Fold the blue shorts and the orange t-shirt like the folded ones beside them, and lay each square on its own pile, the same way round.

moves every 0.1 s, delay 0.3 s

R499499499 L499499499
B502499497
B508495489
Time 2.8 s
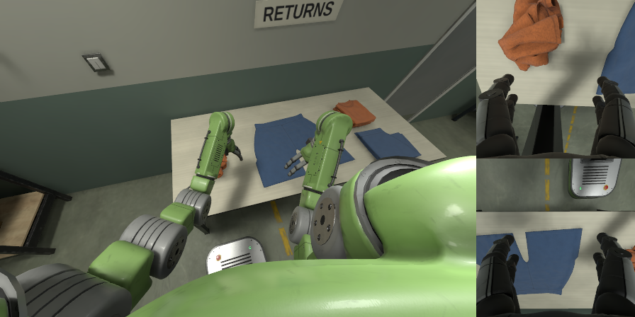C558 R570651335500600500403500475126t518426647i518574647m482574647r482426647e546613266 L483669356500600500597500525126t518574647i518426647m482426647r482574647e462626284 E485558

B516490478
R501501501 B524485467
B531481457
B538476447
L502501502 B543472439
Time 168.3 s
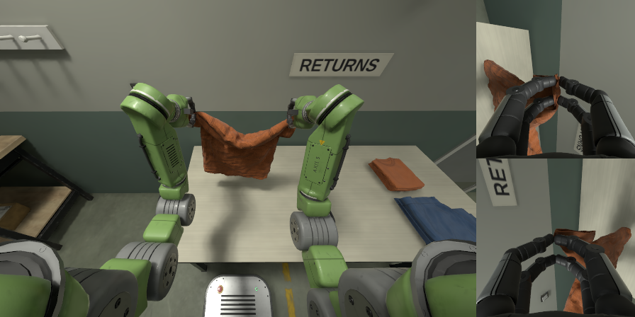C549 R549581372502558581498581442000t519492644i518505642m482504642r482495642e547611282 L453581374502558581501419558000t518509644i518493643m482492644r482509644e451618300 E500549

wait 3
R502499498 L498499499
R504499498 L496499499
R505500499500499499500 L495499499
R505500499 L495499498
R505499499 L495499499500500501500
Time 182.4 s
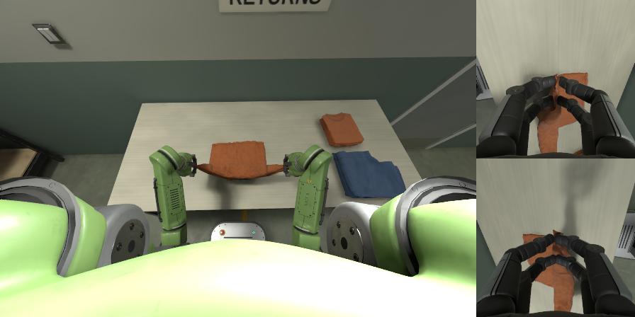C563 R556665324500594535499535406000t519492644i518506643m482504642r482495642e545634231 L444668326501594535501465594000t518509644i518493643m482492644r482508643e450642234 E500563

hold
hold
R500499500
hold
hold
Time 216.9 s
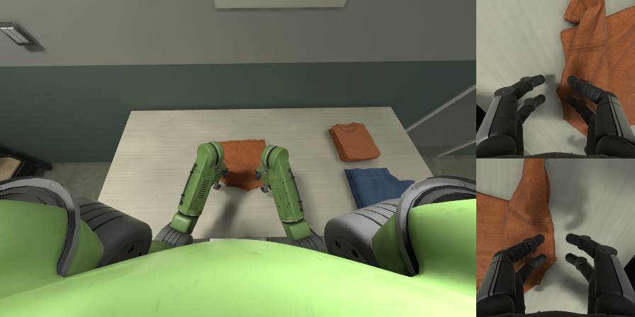C563 R529683310500600499531499405032t518476646i518524646m482524646r482476646e550637239 L476682314500600500543500590034t518525647i518475647m482475647r482525647e448638245 E500563

R498519499m500501500 L505519499
R499519499i500501500 L504519499
R499512499 L502512499
hold
L500500499
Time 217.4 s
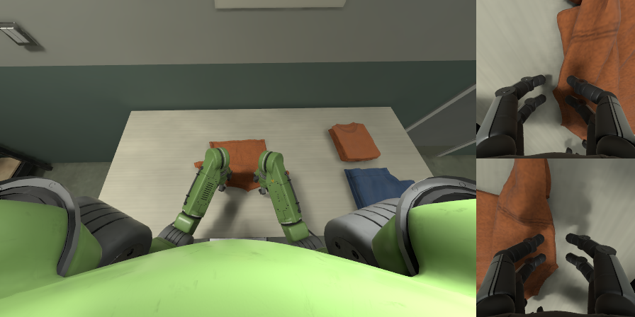C563 R527692310500600500532500405033t518475647i518524647m482525647r482475647e550639237 L480692314500600499543501590033t518525647i518476647m482476647r482524646e448640245 E500563

hold
hold
R500501499501500501500 L500500499502500499500
R500502499502500501500 L499501499503500499500
R500503499502500501500
R500503499 L500500499
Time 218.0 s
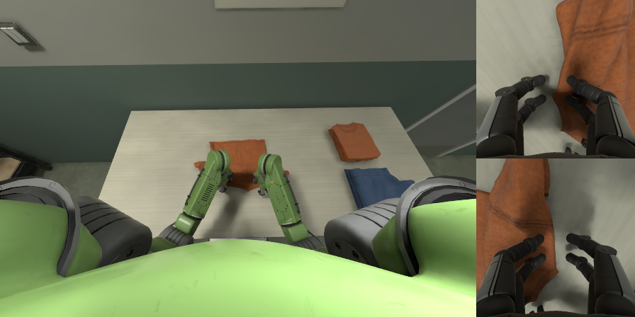C563 R527694311500600500532500405034t518475647i518525647m482525646r482475647e550640237 L480694314500600500543500590033t518525647i518476647m482476647r482524646e448640244 E500563

R500502499501500500500 L500501499
R500502500 L500502499
R500503500 L500502500
R500503500 L500502500
R500502499 L500502499
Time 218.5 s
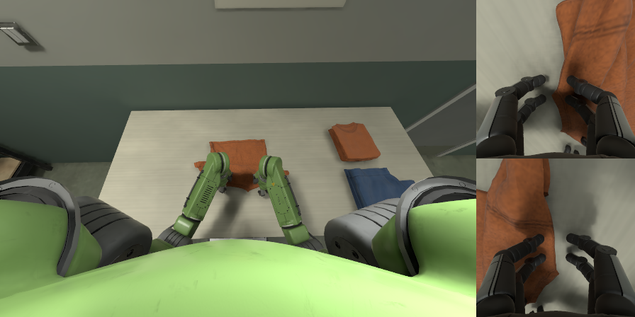C563 R527695310499600503532503405034t518475647i518525647m482525646r482475647e551640236 L480694314501600502543498590033t518525647i518476647m482476647r482524646e447641243 E500563

R500502498 L500502499t500499500
R500503498 L500502499
L500502499
R500502499t500500499 L500502499
L500502500
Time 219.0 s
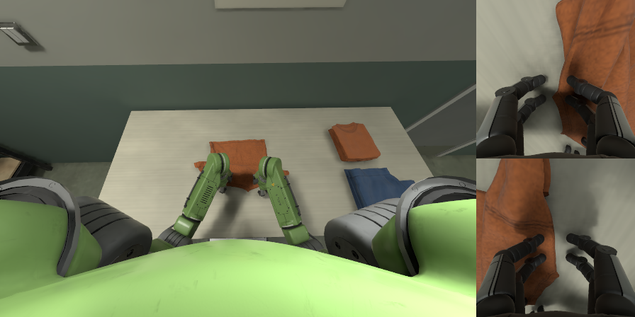C563 R527697311499600503532503405034t518475647i518525646m482525646r482475647e551640236 L480696314501600502543497590032t518524647i518476647m482476647r482524646e447641243 E500563

R500503499
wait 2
Rt500500501m500500501r500499500
R500502499i500501501 Lt500501500
Rt500502501i500498501m500498501r500502500 Lt500498500i500503500m500503500r500498500
Rt500506498i500492498m500491498r500509498 Lt500495498i500507498m500508498r500493498
R500503499t500518493i500474490m500474490r500526490 Lt500486496i500519493m500519493r500481494
Rt500527488i500462481m500462481r500537481 Lt500479492i500529487m500529487r500471488
Rt500517493i500476489m500476489r500524489 Lt500485494i500521491m500521491r500479491
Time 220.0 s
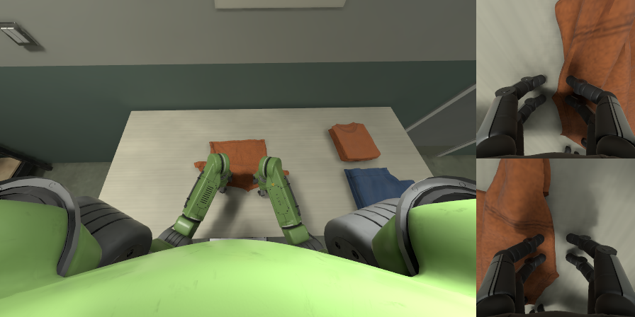C563 R527696311499600503532503405033t518475647i518525647m482525647r482475646e551640236 L480696314501600503543497590031t519523647i518476647m482476647r482524646e447641243 E500563

R500500499t500504500i500495500m500492498r500509498 L500500499t500494499i500507499m500508498r500492498
R500501499t500500502i500501502m500497501r500503501 Lt500500502i500499503m500504501r500496501
R500502499t500498503i500504504m500500502r500500502 L500501499t500502502i500496503m500500501r500499501
R500503499t500498502i500504503m500502502r500498502 Lt500502502i500496503m500500501r500500501
Ri500504503m500503502r500497503 Li500496502m500499501r500501501
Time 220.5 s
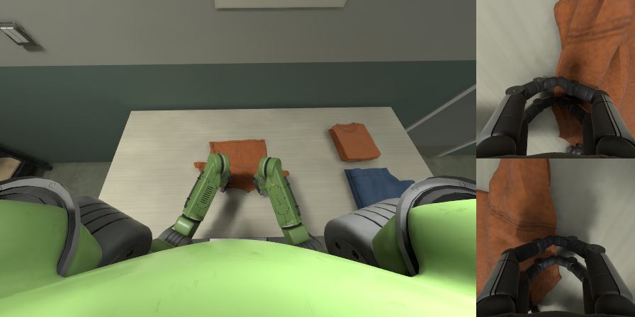C563 R527697310499600503532503405000t518492642i518503640m482506641r482494641e551640235 L480697314501600502543498590000t519508642i518497640m482493642r482509642e447641243 E500563

Rt500496502i500504502m500502501r500497502 L500501500t500502502i500496503m500498502r500503502
Rt500496503m500503502r500496503 L500502500m500498502
Rt500495503i500505503m500503502 Li500498501m500498501
R501503499m500504502r500495503 Lm500499501
Li500499500
R500503499t500495502i500505501m500505501r500494502 Lt500504502i500497501m500498501r500504502
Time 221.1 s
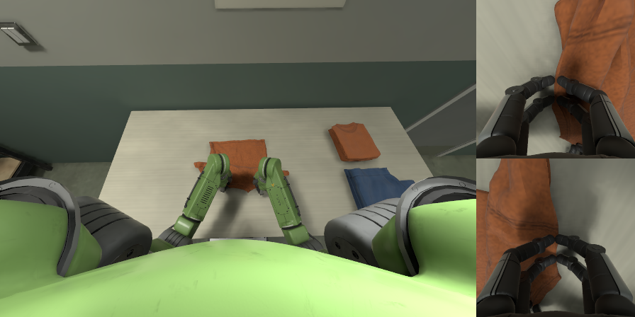C563 R527697311499600503532504405000t518492643i518507644m482509644r482493643e551640236 L480697314501600503543497590003t519509645i518490645m482490645r482509644e447641244 E500563

Rt500492502i500508501m500507501r500491502 Lt500507502i500494501m500494501r500507502
Rt500491502i500509501m500509501r500489502 Lt500509502i500493501m500492501r500509502
R501503500t500491502i500509501m500508501r500489502 Lt500509502i500493501m500492501r500509502
Rt500492502i500508502m500508502r500490502 Lt500508502i500494501m500493501r500508502
R500503500t500493502r500491502 L500502500t500507501r500507501
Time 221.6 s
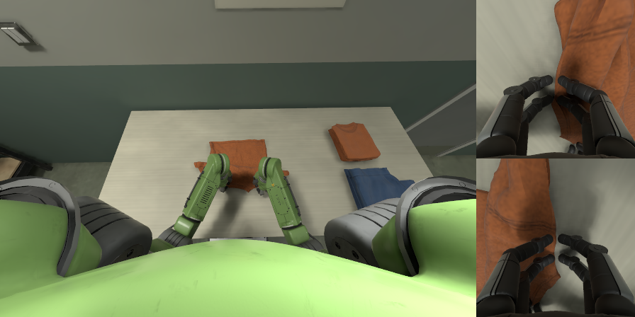C563 R527697311499600503532504405011t518487645i518514645m482514645r482488645e551640236 L480697314501600503543497590011t519513646i518486646m482486646r482513645e447641244 E500563

Rt500494502i500506502m500506502r500492502 Li500496500r500506501
R500503499t500499502i500501502m500501502r500498502 Lt500500501i500501500m500501500r500501501
Rt500505499i500493498m500492498r500508498 Lt500491497i500513495m500513495r500488496
Rt500519492i500474488m500474488r500527488 L499502499t500479491i500530486m500529486r500471487
R501503499t500530484i500460476m500460476r500541476 Lt500470484i500540475m500540475r500460475
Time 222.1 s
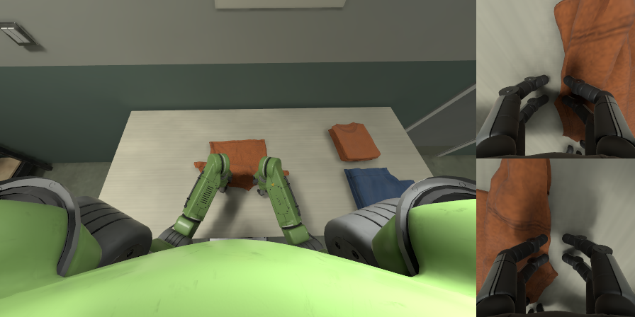C563 R527697311499600503532504405022t518480646i518519646m482519646r482480646e551640236 L480697314501600503543497590023t519519646i518481646m482481647r482519646e447641244 E500563

Rt500522489i500471483m500471483r500530483 Lt500480490i500527484m500527484r500472483
R500501499t500511496i500486494m500483493r500517493 L500500500t500488495i500515493m500521490r500479490
R500502499t500506498i500493498m500491497r500509497 L500501500t500494498i500507498m500513495r500487495
R500503499t500502500i500497500m500495499r500505499 L500502499t500497499i500503500m500508498r500491497
Rt500500501i500499501m500497500r500502500 L500503499t500499500i500501501m500505499r500494499
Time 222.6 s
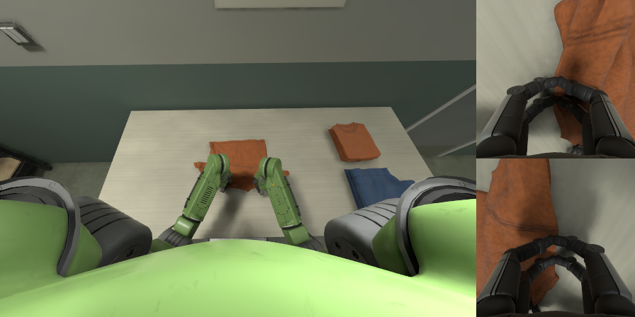C563 R527697310499600503532503405000t518493642i518503640m482505641r482495641e551640235 L480697314501600502543498590000t518507643i518498640m482493642r482508642e447641243 E500563

Rt500499502i500501502m500500501r500500501 Lt500500501i500498502m500502500r500497500
Rt500498502i500502502m500500501r500499501 Li500500501m500504500r500496500
Rt500497502i500503502m500502501r500498501 Lt500499500r500496499
Rt500496503i500505503m500504502r500496503 L500503499t500497499i500504499m500507498r500493498
R500503499t500500501i500496499m500495498r500504499 Lt500490496i500514494m500517492r500484493
Rt500508497i500486494m500485493r500514494 L500502499t500485493i500521489m500524487r500477488
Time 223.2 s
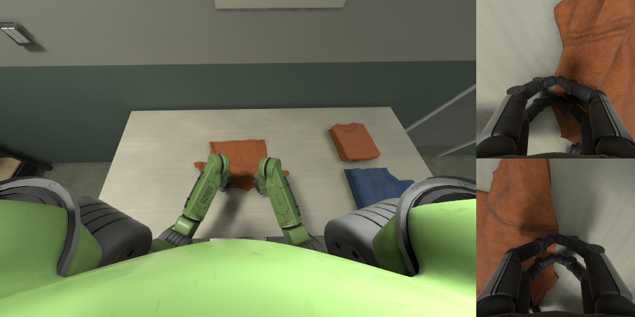C563 R527697311499600504532504405000t518493644i518507644m482507645r482492644e551640236 L480697315501600503543497590000t518508644i518495643m482492645r482508644e447641244 E500563

Rt500512494i500479489m500478488r500520489 Li500519489
Rt500514493i500479488m500477487r500522488 L500503499t500483491i500522487m500527485r500473485
Rt500523486i500467477m500466476r500534477 Lt500475484i500532476m500537474r500464474
Rt500525485i500465474m500464473r500536474 Lt500474483i500534475m500538472r500462473
Rt500525484i500465473m500464472r500536473 L500502499m500539472r500462472
Li500534475
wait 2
R500499499
R501498498498500500500
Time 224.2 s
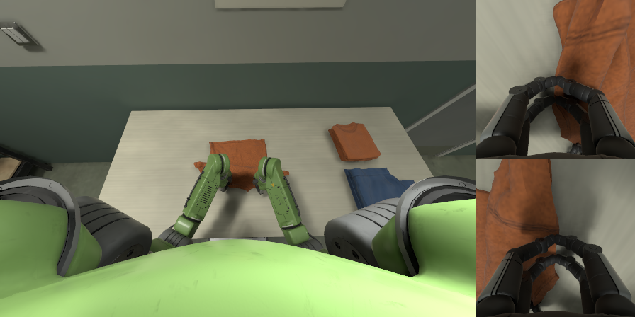C563 R527697311499600504532504405000t518495644i518504643m482504644r482495643e551640236 L480697314501600503543497590000t518506644i518497643m482492644r482507644e447641243 E500563

R501497499
R500495500499500500500t500523486i500467477m500466476r500533477
R499495500499500500500t500519489i500472482m500471481r500529482
R500495500t500516492i500476486m500475485r500524486
R500496500499500499500t500513494i500480489m500479489r500520489
R500497499t500511494i500483490m500481490r500518490
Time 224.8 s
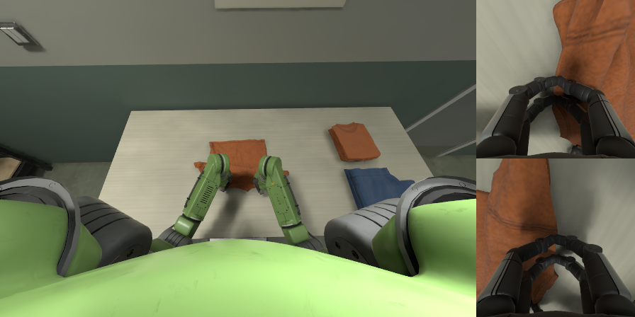C563 R527696311499600501532502405000t518494644i518504643m482504644r482495643e550640237 L480697314501600503543497590000t519506644i518497643m482492644r482507644e447641243 E500563

R500498499499500500500t500508496i500488494m500487493r500513494
R500498500499500500500t500499500i500500499m500499499r500501500
R499498502t500489502i500513502m500512502r500488502
R498498504t500494502i500509503m500508502r500492502
R498499504t500490502i500512503m500512502r500489502
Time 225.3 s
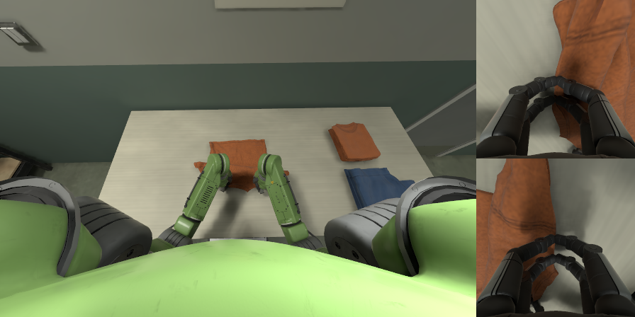C563 R527694311500600500532500405000t518493645i518504644m482505644r482494644e550640238 L480697314501600503543497590000t519506644i518497643m482492644r482507644e447641243 E500563

R498499504t500497500i500505501m500505501r500495501
R499500503t500492500i500508500m500508500r500492500
R499500502t500489500i500512500m500511500r500488500
R500501500t500489500i500512500m500511500r500489500
R500502500i500508500
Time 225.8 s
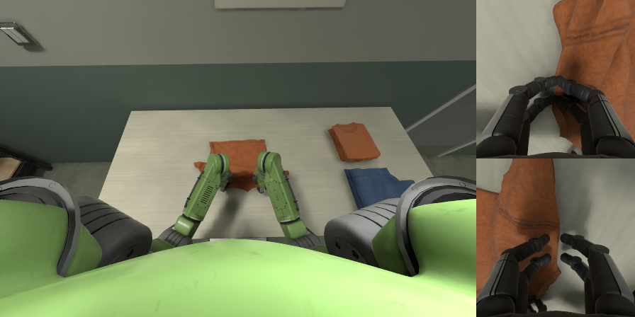C563 R526693313500600499532499405018t518483646i518517647m482517647r482483647e549640240 L480697314501600503543497590000t519506644i518497643m482492644r482507644e447641243 E500563

R500504500
R500505500
hold
R500501499
hold
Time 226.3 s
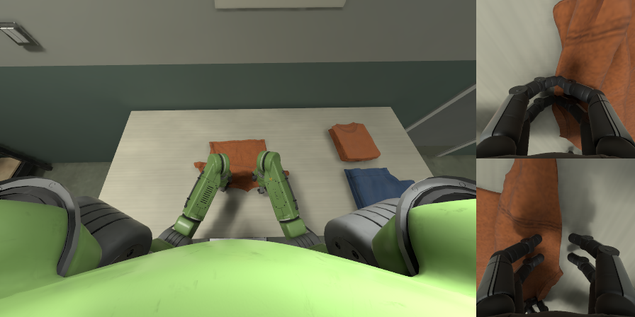C563 R526695313500600499532499405041t518471646i518529647m482528647r482472647e549640241 L480697314501600503543497590000t519506644i518497643m482492644r482507644e447641243 E500563

hold
R500501499501500500500
R500502499503500501500
R500502499503500502500
R500502499502500501500
R500503500
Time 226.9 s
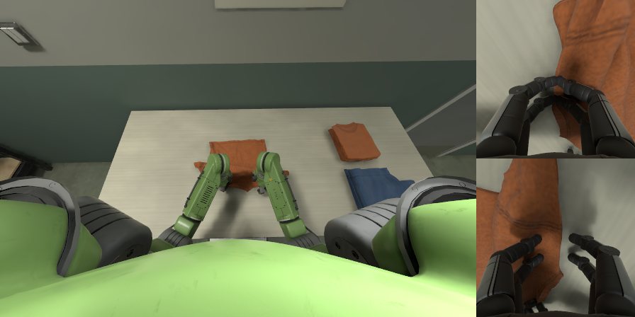C563 R526696313500600500532500405042t518471646i518529647m482529647r482471647e549640240 L480697314501600503543497590000t519506644i518497643m482492645r482507644e447641243 E500563

R500504500
R500505499
Rt500499501
R500504499 Lm500539471
R500503499r500499500
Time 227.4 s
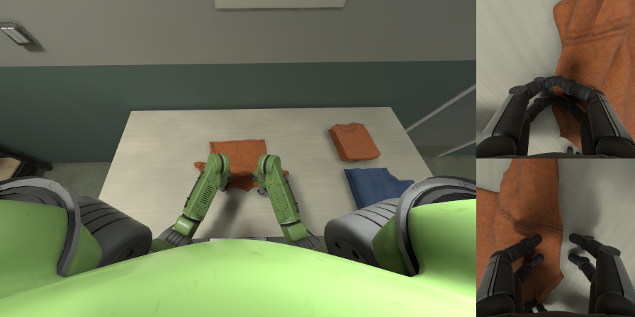C563 R526697313499600503532503405042t518472646i518529646m482529646r482471646e550640238 L480697315501600503543497590000t519506644i518497643m482492645r482507644e447641244 E500563

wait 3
Rt500498501
R500502499m500501501
Ri500500501
R500503500t500501500i500499500m500499500r500501500
Rt500513496i500482495m500482495r500518495
Rt500524491i500467487m500467487r500533487
Rt500529488i500461482m500461481r500539482
Rt500516494i500479491m500478491r500522491
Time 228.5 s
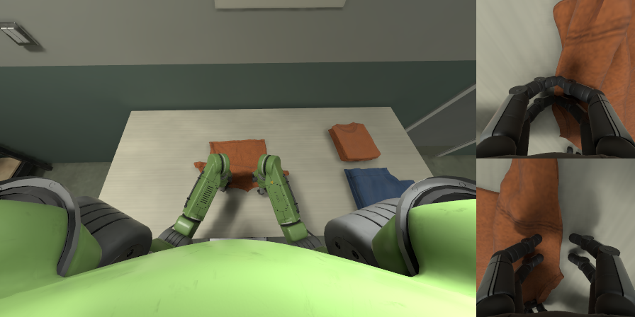C563 R526697313499600503532504405035t518474646i518526646m482526646r482474646e550640238 L480697315501600503543497590000t519506644i518497643m482492645r482507644e447641244 E500563

R500501499t500505500i500494500m500492499r500508499
R500502499t500502501i500499502m500496501r500503501
R500503499t500500501i500501502m500499501r500501501
R500505499t500499502i500503503m500501502r500499502
Rt500498502i500504502m500502501r500498502
R500504499t500497503i500504502m500503502r500496503
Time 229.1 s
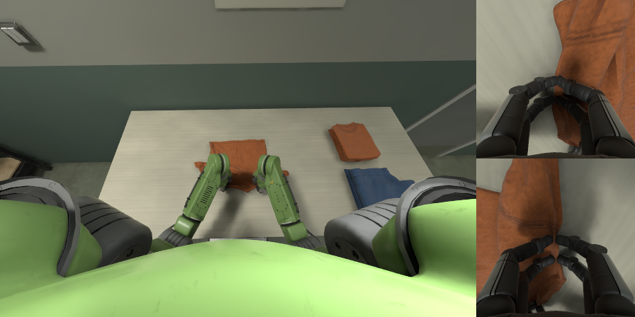C563 R526697313499600503532503405001t518490643i518507642m482508643r482491642e550640238 L480697315501600503543497590000t519506644i518497643m482492645r482507644e447641244 E500563

R501504499
R501503498t500495503i500504502m500504502r500495503
Rt500492503i500506502m500507502r500492503
Rt500489503i500509502m500510502r500489503
R500504499t500489503i500510502m500510502r500489503
R500503499t500489502i500510502m500510502r500489502
Rt500490502i500509502m500509502r500490502
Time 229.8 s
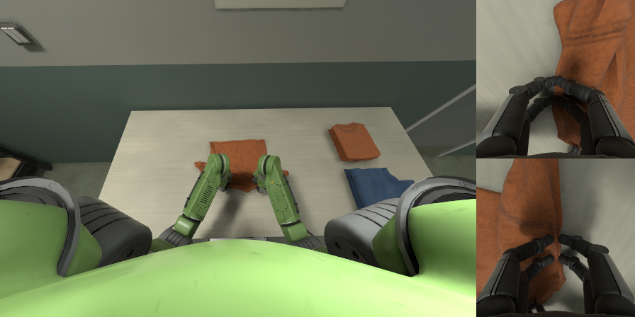C563 R526697313499600504532504405008t518488644i518513645m482512645r482489644e550640238 L480697315501600503543497590000t519506644i518497643m482492645r482507644e447641244 E500563

Rt500492502i500508502m500508502r500491502
Rt500494502i500507502m500508502r500492502
Rt500499501i500502501m500502501r500498501
R501504498t500513496i500483494m500483494r500518494
R501503498t500526488i500466483m500466483r500536483
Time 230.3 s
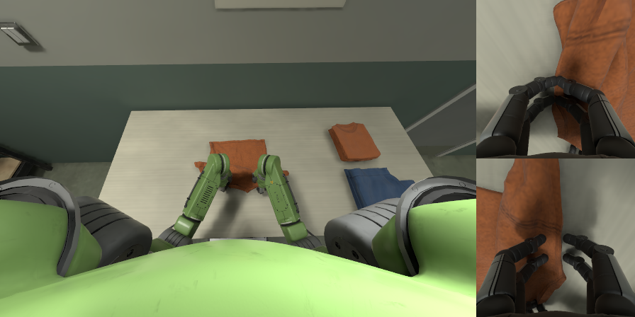C563 R526697314499600504532504405028t518477647i518521646m482520646r482478646e550640238 L480697315501600503543497590000t519506644i518497643m482492645r482507644e447641244 E500563

Rt500533482i500457473m500457473r500544473
R500502500t500524487i500469480m500467479r500533479
hold
R500502499
R500503499t500522488i500470481m500468479
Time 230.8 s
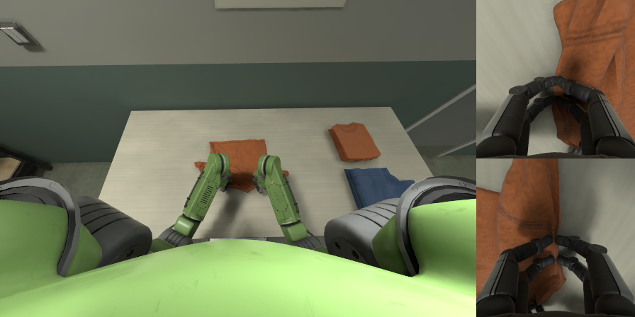C563 R526697313499600503532503405000t518490642i518506640m482508641r482492642e550640238 L480697314501600503543497590000t519506644i518497643m482492645r482507644e447641243 E500563

Rt500520490i500472484m500470482r500530482
Rt500518491i500474486m500473484r500528484
Rt500522488i500469481m500468479r500533479
Rt500524486i500468478m500466477r500535477
Ri500467478
hold
Rm500465476r500535476
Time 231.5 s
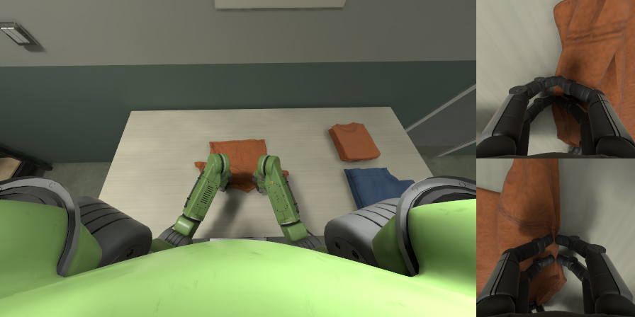C563 R526697313499600503532504405000t518490643i518506642m482507643r482491643e550640238 L480697315501600503543497590000t519506644i518497643m482492645r482507644e447641244 E500563

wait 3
R500495500499500500500 L500495497499497500500
R500488500498500500500 L500488495499495500500
R499484500498500500500t500525485 L500484495499495500500
R499483500498500499500i500467477 L500484494498495500500
R499484499 L500484493498495500500
R499485499499500500500 L500486492499495501500
R498486499499500500500 L500487491499494501500
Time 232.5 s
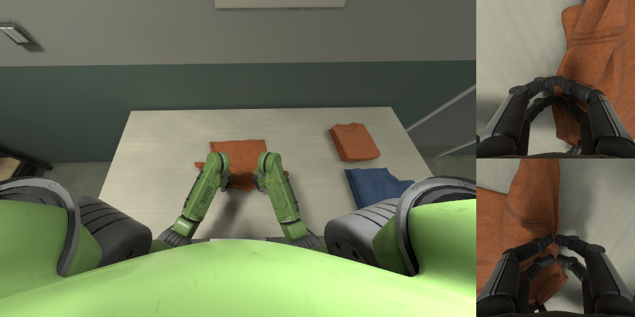C563 R526692313499600501532501405000t518490643i518506642m482507643r482491643e549639240 L480691312501600501536499593000t519506644i518497643m482492645r482507644e447640243 E500563

R498487499499499500500 L499488489499494500500
R498488498 L499488488500494500500
R498489498500499500500 L500489486500494500500
R497490497500498500500 L500490485500494500500
R498491497 L500492485500494500500t500504503i500495504m500496502r500505503
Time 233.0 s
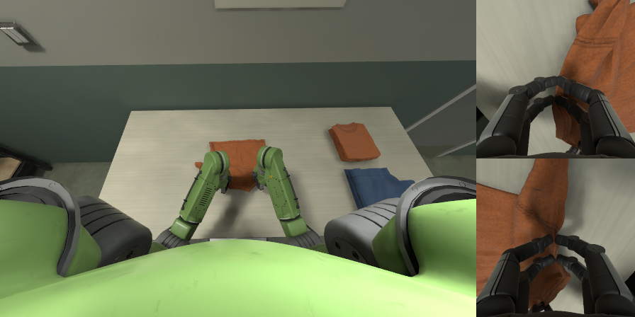C563 R525684313499600500533500406000t518490643i518506642m482507643r482491643e549638241 L480684307501600500526500596000t519506644i518497643m482492645r482507644e445639240 E500563

L500495491t500501503i500498504
Lt500500502
R500500500 Lt500495500i500502501m500498501
L500500500t500494499i500505500
Lt500494499
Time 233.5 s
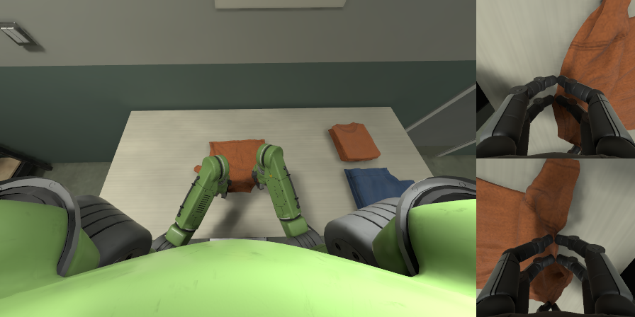C563 R525681312499600500535500406000t518490643i518506642m482507643r482491643e549637242 L480681302501600500519500598000t519509647i518494646m482489646r482510646e443638237 E500563

Lt500495499i500503499 B496500500
Lt500494497i500507496m500506498r500493498 B486500500
Lt500494497m500507498 B471501500
B457501500
Lm500503499 B447501500
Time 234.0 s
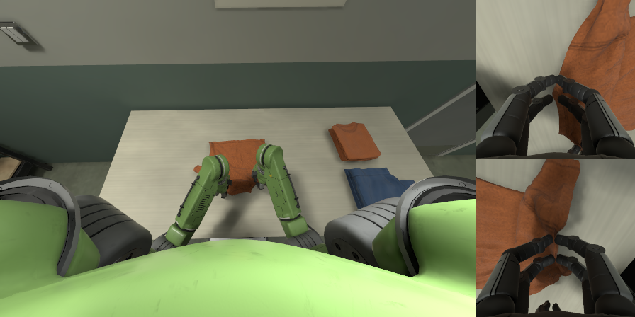C563 R525681311499600499535499406000t518490643i518506642m482507643r482491643e549637240 L480681301500600500519500598000t519506648i518494648m482490646r482511647e443638235 E500563

Lt500495497i500506497 B443501500
B445501499
Lt500496497 B452501499
Lt500496498 B463500500
B477500500
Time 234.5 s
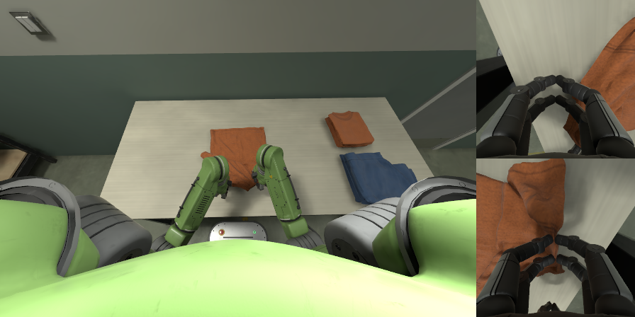C563 R525681313500600500535500406000t518490643i518506642m482507643r482491643e549637243 L480681303500600501519499598000t519506647i518494647m482493646r482507646e443638239 E500563

Lt500496498i500505498
hold
hold
Lt500496498
hold
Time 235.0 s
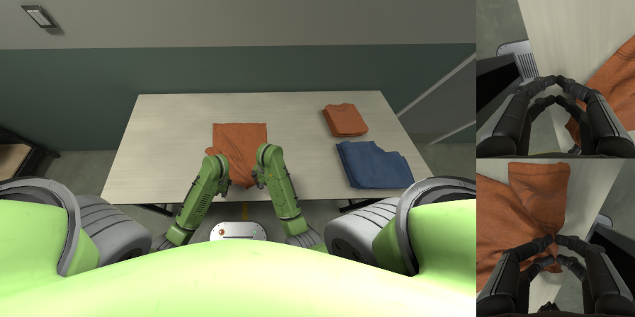C563 R524681313499600500535500406000t518490643i518506642m482507643r482491643e549637244 L480681303500600500519500598000t519506647i518494647m482493646r482507646e443638239 E500563

hold
Lt500497498i500504498 B500500500
hold
hold
hold
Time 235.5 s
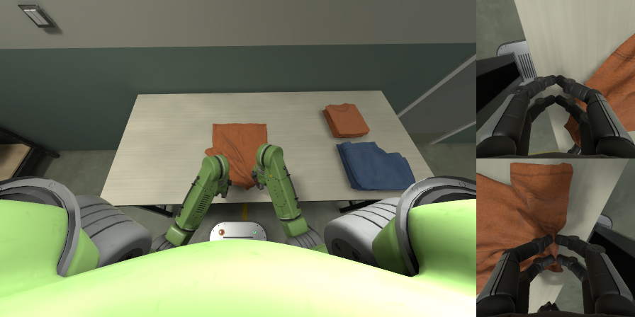C563 R525681312500600500535500406000t518490643i518506642m482507643r482491643e549637242 L480681302500600500519500598000t519507647i518494646m482493645r482507646e443638238 E500563

hold
hold
hold
L498497506500504500500t500497498i500503498m500502499r500498499
L497496514500507500500t500501499i500499499m500499500r500500499
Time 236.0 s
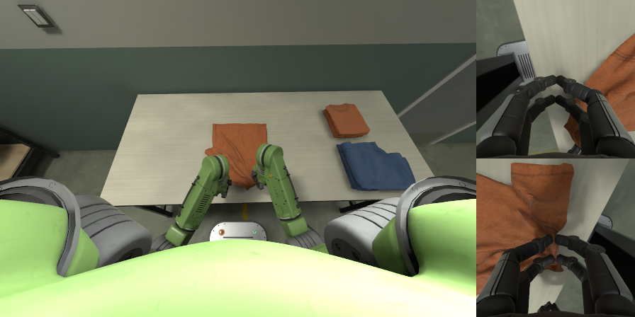C563 R525681312499600499535500406000t518490643i518506642m482507643r482491643e549637242 L480681302500600500519500598000t519507646i518494646m482493646r482507646e443638237 E500563

L497496518500508500500t500507500i500492501m500495501r500505501
L496496518501509500500t500508500i500491501
L496497517501509500500t500510501i500488501m500492501r500508501
L497497516500509501500t500504500i500494500m500495500r500505500
L497498516500509501500t500506500i500493500m500493500r500507500
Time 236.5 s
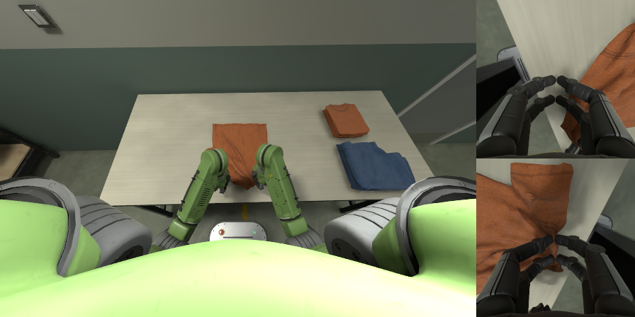C563 R525681312499600499535500406000t518490643i518506642m482507643r482491643e549637242 L478679309501600500530500595008t519512646i518489646m482490646r482510646e446637242 E500563

L497498516501508500500t500503500i500497500
L498498516501508500500t500505500i500495500m500493500r500507500
L498499516500509500500
L498500516500509500500t500504500i500495500m500495500r500505500
L498501515501508500500m500496500r500504500
